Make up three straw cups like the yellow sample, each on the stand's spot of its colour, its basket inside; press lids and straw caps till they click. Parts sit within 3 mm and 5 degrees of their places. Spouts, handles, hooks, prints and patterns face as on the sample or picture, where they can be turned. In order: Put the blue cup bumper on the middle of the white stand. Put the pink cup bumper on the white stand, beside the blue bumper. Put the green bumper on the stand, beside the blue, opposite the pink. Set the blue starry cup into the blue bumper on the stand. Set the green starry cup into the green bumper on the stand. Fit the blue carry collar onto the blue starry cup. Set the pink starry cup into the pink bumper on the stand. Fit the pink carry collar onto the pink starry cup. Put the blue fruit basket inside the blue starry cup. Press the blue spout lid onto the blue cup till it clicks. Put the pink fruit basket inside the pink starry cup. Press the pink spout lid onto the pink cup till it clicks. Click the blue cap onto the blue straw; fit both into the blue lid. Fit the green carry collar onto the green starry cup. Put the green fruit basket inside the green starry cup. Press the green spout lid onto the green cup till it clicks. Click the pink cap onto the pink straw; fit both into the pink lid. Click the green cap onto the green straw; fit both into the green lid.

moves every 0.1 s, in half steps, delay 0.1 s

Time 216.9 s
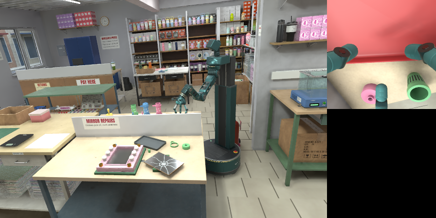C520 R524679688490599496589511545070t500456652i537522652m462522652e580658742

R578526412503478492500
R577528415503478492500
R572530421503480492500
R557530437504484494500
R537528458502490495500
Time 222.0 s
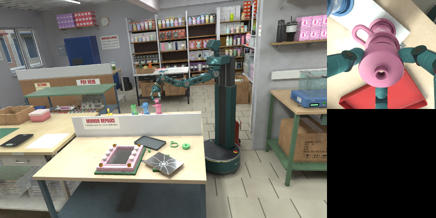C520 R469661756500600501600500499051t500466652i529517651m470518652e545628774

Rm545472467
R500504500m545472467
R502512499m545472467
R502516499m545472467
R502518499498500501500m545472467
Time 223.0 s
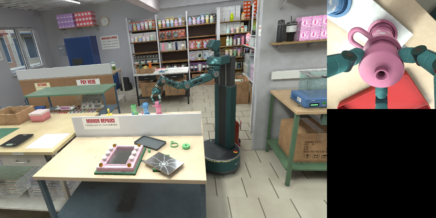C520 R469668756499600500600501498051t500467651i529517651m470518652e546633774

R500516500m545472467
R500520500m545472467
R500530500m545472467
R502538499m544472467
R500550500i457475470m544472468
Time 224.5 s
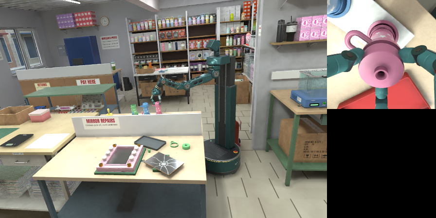C520 R469669756499600500600501498051t500466651i529517651m470517651e546634775

hold
hold
hold
R502498499
R502500499
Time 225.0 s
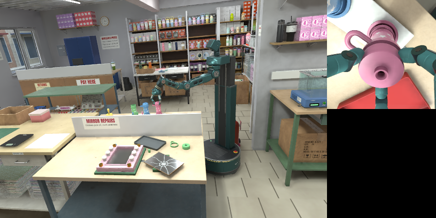C520 R469669756499600500600501498051t500466651i529517651m470517651e546634775

R502508499
R503518501
R503520501
R500516500
R500510500
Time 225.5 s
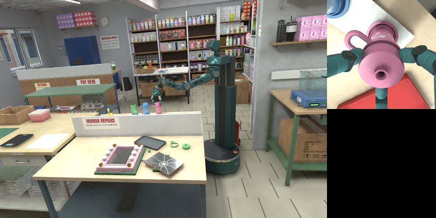C520 R469671756498600500600502498051t500466651i529517651m470518651e546636775

R499504498t500531486i463479478m538478478
R499502498t500513496i484491494m516491494
R500502500t500499500i500500501m500500501
Rt500499500i501500500m499500500
R500502500t500499500i501500500m499500500
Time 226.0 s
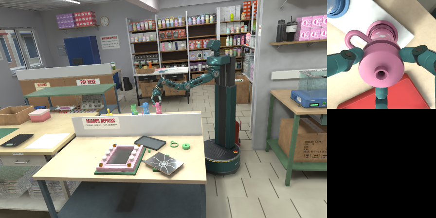C520 R469670756499600500600501498055t500464652i530518652m468518652e546636775

Rt500499500i501500500m499501500
Rt500496500i504502500m497502500
Rt500492500i507504500m494503500
hold
Rt500496501i504502501
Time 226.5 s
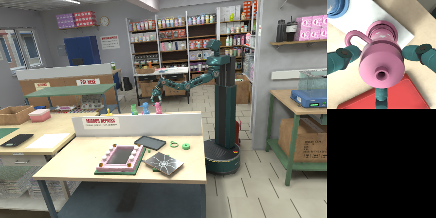C520 R469671756499600500600501498066t500458652i536521652m464521652e546636775

R500496500m499501501
R500482500
R500464500t500503500i498499500m502499500
R500438500t500508500i493496500m507496500
R500416500t500512500i489494500m511494500
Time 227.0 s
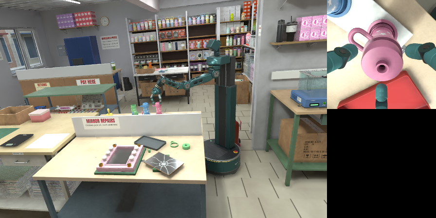C520 R469666756499600500600501498069t500457653i537522653m462522652e546634775

R500404500t500512500i489494500m510494500
R502408499t500512500i489494500m511494500
R502426499t500502500i498499500m502499500
R500450500t500511496i486492494m514492494
R500476500t500503500i498499500m502499500
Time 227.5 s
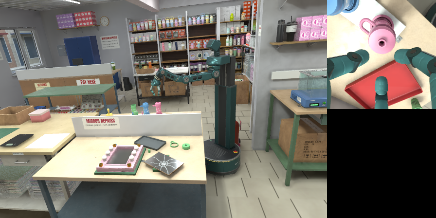C520 R469644756499600500600501498040t500472653i525514653m475515653e544617774

Rt500504501i497498501m503498501
Rt500502500i497498500m503498500
Rt500519491i476486487m524486487
R500500500t500504499i496498499m504498499 B500500500
Rt500495502i506504503m494503503 B499500504
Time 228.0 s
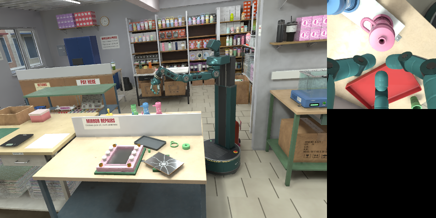C520 R469642756499600500600501498005t500487648i508505646m491505646e544614774

B498500512
Rt500494502 B496500522
R501498497 B495500532
B494500540
B492500549
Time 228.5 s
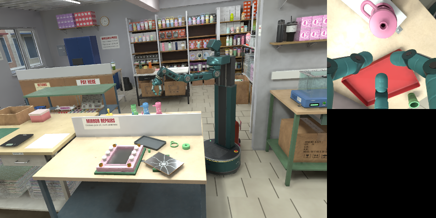C520 R474642746499600500600501505028t500477652i519511652m481511652e547614770

R501500497 B490499555
R502500499500498500500 B489499564
B488499571
R502500499 B487499576
B486499581
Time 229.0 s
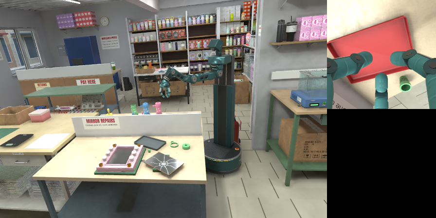C520 R495642717499600500597501526028t500477652i520511652m481511652e560614755

R502500499 B485499586
B484499590
B484498592
B484498594
B484498593
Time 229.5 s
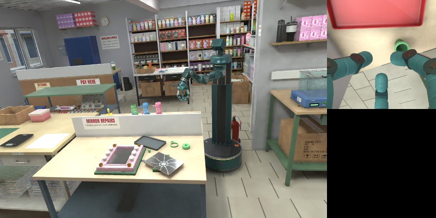C520 R535642683499600500585501553028t500477652i520511652m481511652e585614740

B484498591
B485498589
B485498586
B486498582
B486499577
